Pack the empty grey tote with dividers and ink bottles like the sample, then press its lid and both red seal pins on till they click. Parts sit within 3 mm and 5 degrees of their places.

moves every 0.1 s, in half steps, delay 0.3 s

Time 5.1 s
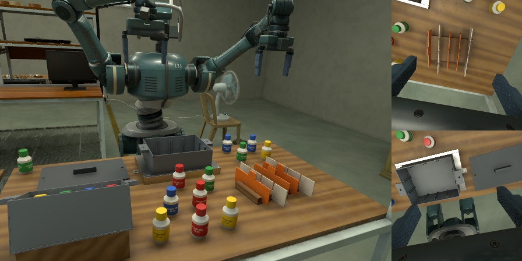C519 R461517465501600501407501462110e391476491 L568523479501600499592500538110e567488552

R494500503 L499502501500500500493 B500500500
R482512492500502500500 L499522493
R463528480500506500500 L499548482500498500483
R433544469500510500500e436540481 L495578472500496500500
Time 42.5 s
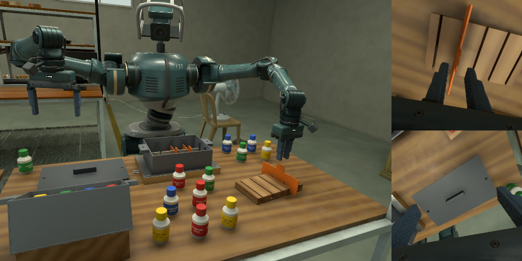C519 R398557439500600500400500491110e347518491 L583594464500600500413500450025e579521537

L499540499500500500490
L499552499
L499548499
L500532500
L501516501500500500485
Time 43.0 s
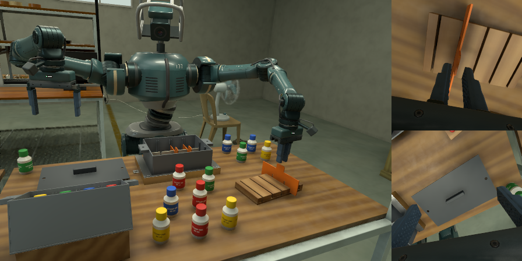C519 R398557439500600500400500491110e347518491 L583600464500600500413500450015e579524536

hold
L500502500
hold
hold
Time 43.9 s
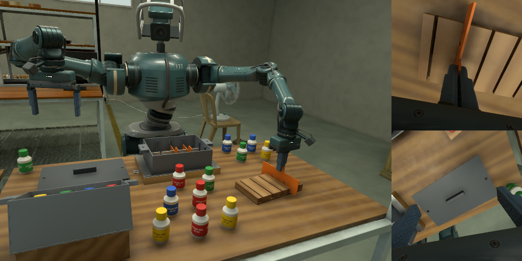C519 R399557439500600500400500491110e347518491 L583604464500600500413500450002e579526535

L489394502500502500500
L473400506
L437430512500502500500
L403464519501504499500e492460512
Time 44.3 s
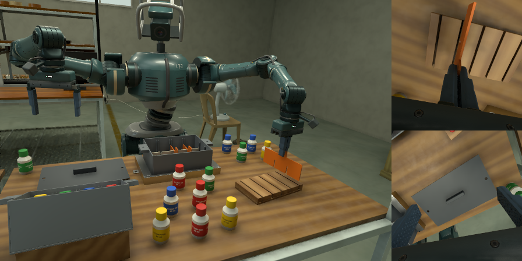C519 R399557439500600500400500491110e347518491 L582585464500600500413500450002e578517538

L385490523e490466507
L377500524501504501500e487474498
L375506524500504503500
L375506524500506500500
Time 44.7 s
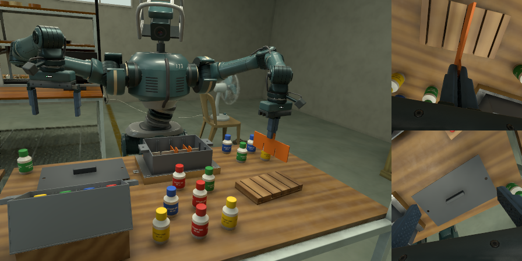C519 R398557439500600500400500491110e347518491 L564575468501600500412501452002e577509541

L376506525
L376506525500504500500
L376506525500504503500e459478464
L377506524500506503500
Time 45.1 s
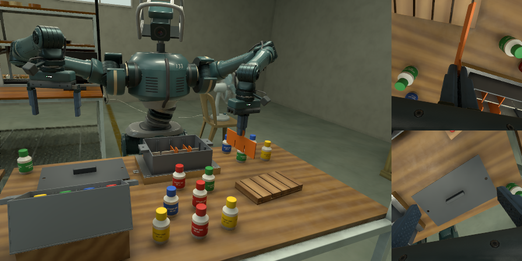C519 R399557439500600500400500491110e347518491 L541577473501600500411501455002e574505539

L377504524
L375504524500504500500
L375506524500504500500
L376506525500506500500
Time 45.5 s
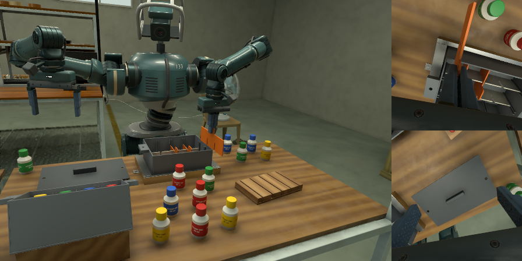C519 R398557439500600500400500491110e347519491 L512578479500600500409500458002e563500529

L382506525
L390504523500504503500
L412504516
L437502512500502500500e450494481
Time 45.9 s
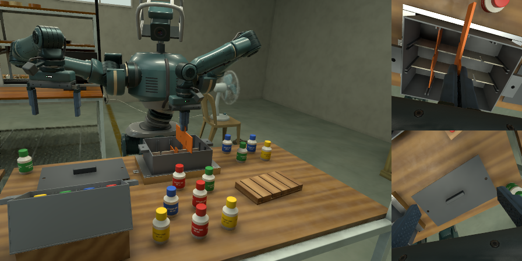C519 R398557439500600500400500491110e347518491 L489579484501600500408501461002e551498521

L469502507500502500500e471492492
L489500502
hold
hold
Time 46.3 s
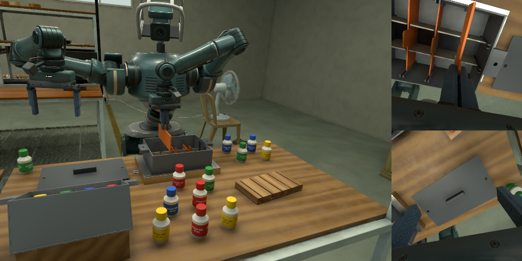C519 R398557439500600500400500491110e347518491 L472580488501600500407501462002e536496515

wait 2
L501504499
L501510499
L501516499
L500520500
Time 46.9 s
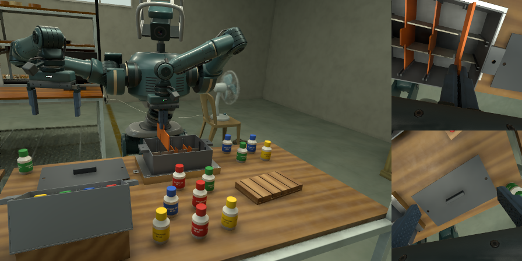C519 R398557439500600500400500491110e347518491 L472580488500600500407500463002e536496515

L500522500
L500518500
L500510500
hold
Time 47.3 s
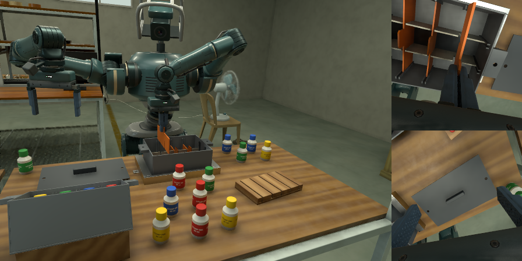C519 R398557439500600500400500491110e347518491 L472583487500600500407500463002e536497514

hold
L500518500
L500536500
L500550500
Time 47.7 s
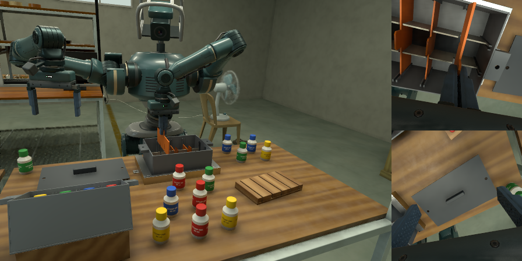C519 R398557439500600500400500491110e347518491 L472586488500600500407500463002e535498513

L501554499
L500560500
L500558500
L500548500
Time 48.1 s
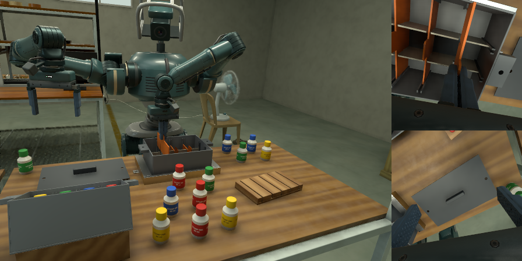C519 R398557439500600500400500491110e347518491 L472593488500600500407500463002e533503510

L500538500
L500522500
L500512500499500501511
L500504500
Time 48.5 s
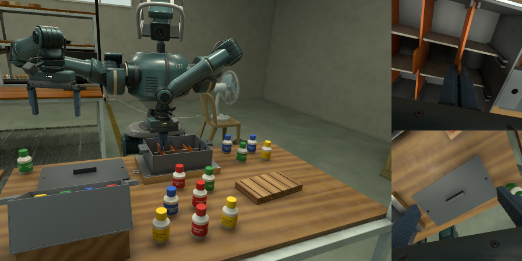C519 R398557439500600500400500491110e347518491 L472605488500600500407500463002e531508507

hold
hold
hold
hold
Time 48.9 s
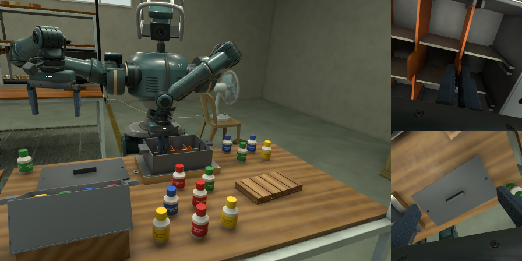C519 R399557439500600500400500491110e347518491 L472607488499600500407499463013e531509507

hold
L500476500
L503450500
L513424505500502500500
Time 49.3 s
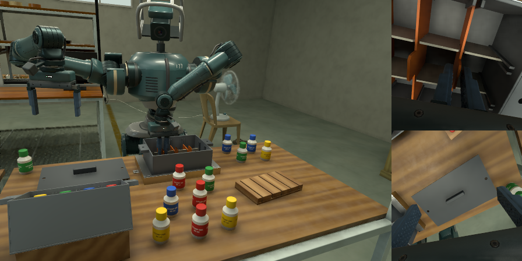C519 R398557439500600500400500491110e347518491 L472607488499600500407499463013e531509507

L528418510501506499506
L566444521501516499500
L602478534500524500511
L620498541500528500500
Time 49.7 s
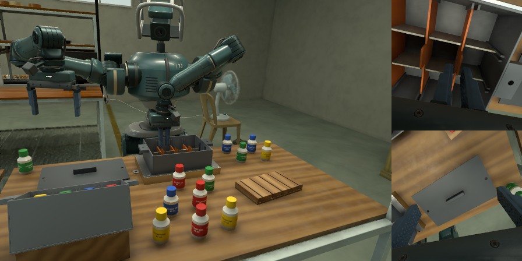C519 R398557439500600500400500491110e347518491 L475593488500600500407500464013e536501512

L622502543500530500505e602500575
L623506541501530499500e599506583
L623506541501530499505e596514591
L624506543501528499500e590520602
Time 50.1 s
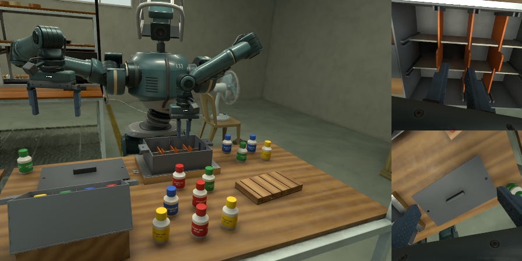C519 R399557439500600500400500491110e347518491 L498590496499600500401499483029e558499525

L623506544501528499505e591544612
L623504541501530499500e590572624
L624506543501530499505e577584633
L622506543501528499500e554582632
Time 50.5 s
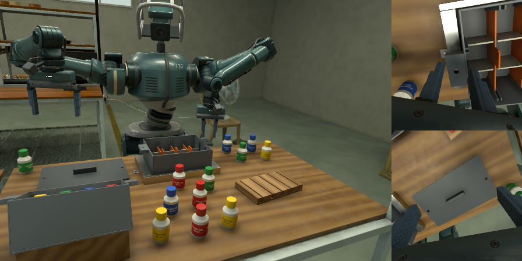C519 R398557439500600500400500491110e347519491 L523591505499600500400499504039e578505546

L613504540501526499500e532572620
L592504532501520499500
L566504521500514497500
L536502510500508497500
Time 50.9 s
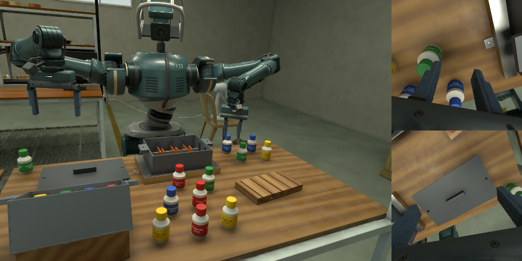C519 R399557439500600500400500491110e347518491 L545592512499600500403499523044e589518567

hold
hold
hold
hold
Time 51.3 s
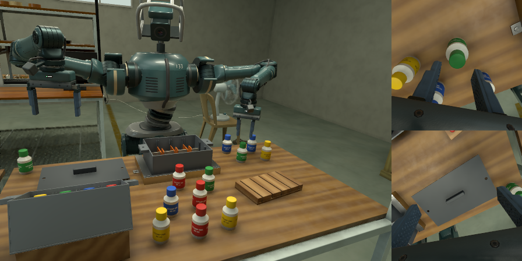C519 R398557439500600500400500491110e347518491 L557593516500600500405500532044e591526582

L499520499
L497540497500500500496
L497550497
L499548499500500500494e502518487
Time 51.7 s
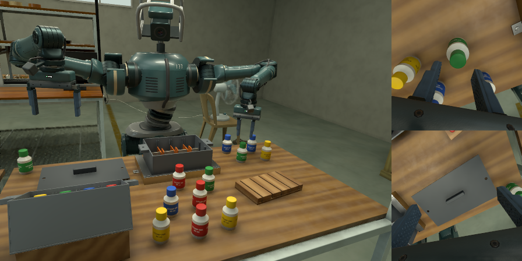C519 R398557439500600500400500491110e347518491 L557594515500600500405500531044e591526581

L500534500e502518493
L500516500500500500485
L500504500
hold
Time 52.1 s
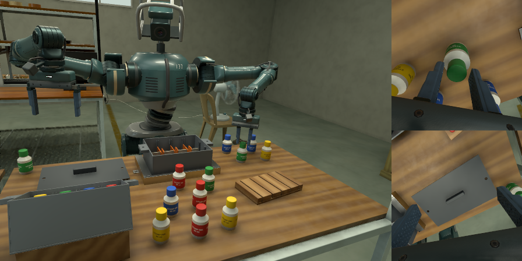C519 R398557439500600500400500491110e347519491 L556603515500600500405500532037e592528579

hold
hold
L500500500500500500494
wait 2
L500480500
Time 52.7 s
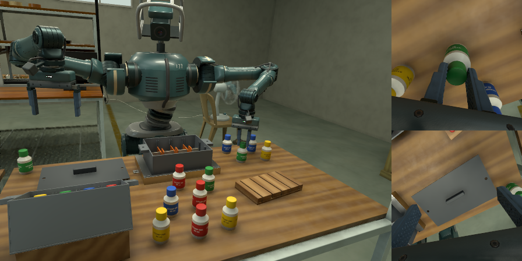C519 R398557439500600500400500491110e347518491 L556604515500600500405500532027e592529579

L500454500
L500426500
L499406499
L496396498
L488400492
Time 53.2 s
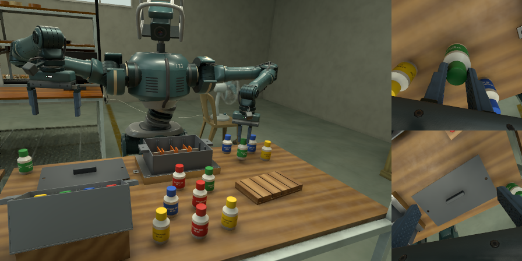C519 R399557439500600500400500491110e347518491 L557595515500600500405500532027e591528581

L463422475e492452456
L434446455e487440425
L412476443e480444399
L400498437e472454387
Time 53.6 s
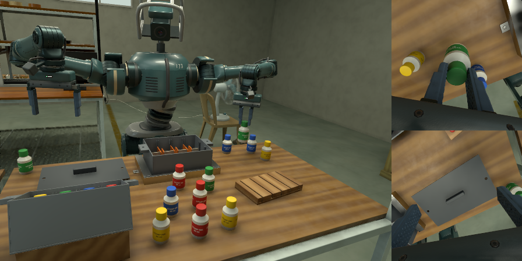C519 R399557439500600500400500491110e347518491 L555577514500600500405500532027e591524581

L396508435e462464383
L396510435e451470385
L400510437e445476393
L407508441e441482404
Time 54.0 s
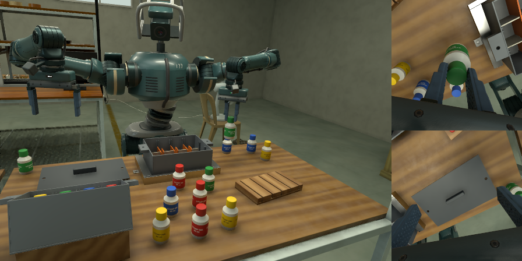C519 R399557439500600500400500491110e347518491 L533573501501600501405501532027e584511555

L427508453e452490427
L449506468
L474502483
hold
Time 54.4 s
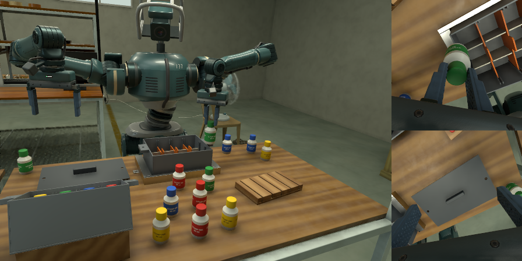C519 R398557439500600500400500491110e347518491 L514575489501600501405501532027e572507535

L501500499
hold
hold
hold
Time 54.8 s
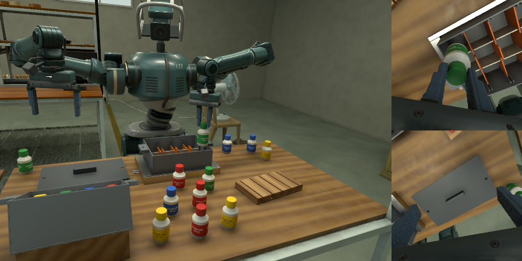C519 R398557439500600500400500491110e347518491 L511575487501600500405500531027e570507532

L500518500
L500538500
L499560501
L499572501
L500580500
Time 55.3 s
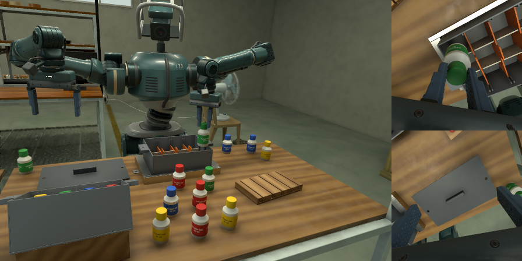C519 R398557439500600500400500491110e347518491 L511578487501600500405500531027e570509531

L500578500e496532481
L500566500
L500552500
L500532500
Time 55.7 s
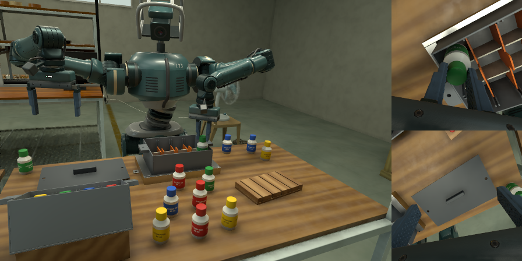C519 R398557439500600500400500491110e347518491 L511593487501600501405500532027e570516527

L500516500500500500510
L500504500500500500506
L500502500
hold
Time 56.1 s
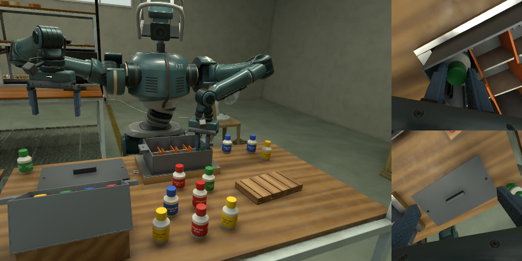C519 R399557439500600500400500491110e347518491 L511602487500600501405500532027e569519525

hold
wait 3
L500478500
L503456503
L519438509
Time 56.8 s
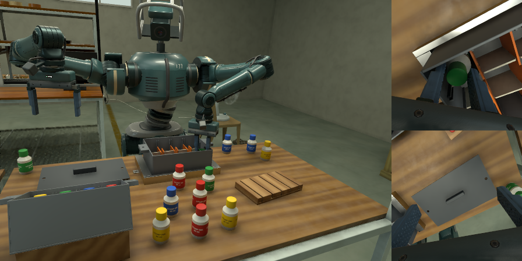C519 R398557439500600500400500491110e347518491 L511603487500600501405500532033e569520525

L542436521500500500503
L571458535
L593488547e559502593
L604504553e558512604
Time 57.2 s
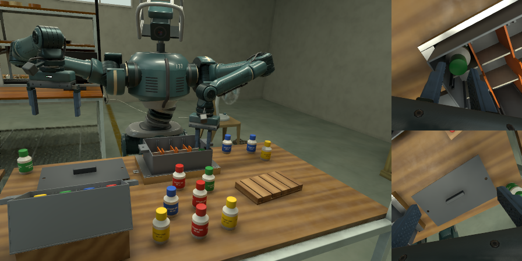C519 R398557439500600500400500491110e347518491 L512595488501600500405500532033e571516528

L607506554500500500504e551518611
L607504554
L605504555
L605504555
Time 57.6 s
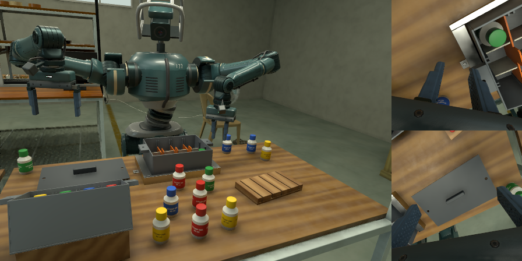C519 R399557439500600500400500491110e347518491 L533590498500600500405500532039e585517553

L605506555503500500504
L606504552
L604504553
L603504552
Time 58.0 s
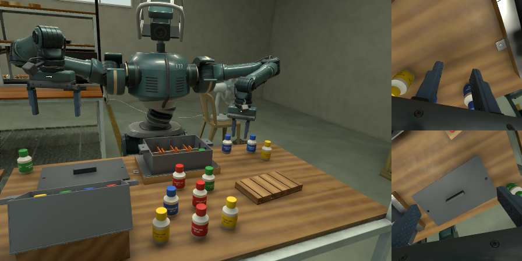C519 R399557439500600500400500491110e347518491 L552591508500600500405500532040e591523572

L594504549
L574504538
L550502525501498499503
L525500512
